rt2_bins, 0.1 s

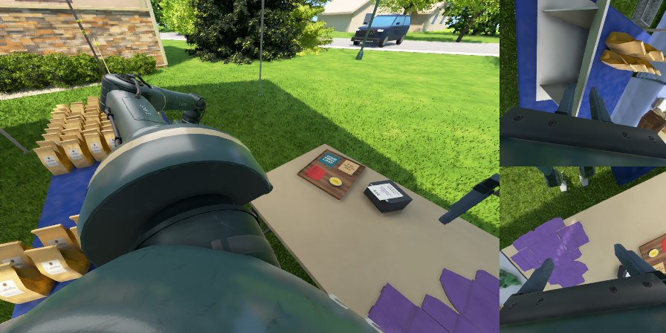R 416 20 404, 0 0 -100, 0 100 0, 110. L 35 731 216, -48 -10 -87, -85 -19 50, 26. Base. Head 66 41. Camera 63 77 639, 31 68 -66, 91 -41 0

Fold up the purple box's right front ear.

0 128 128 128 128 128 128 0 136 126 139 128 128 126 103 128 128 128 128 128
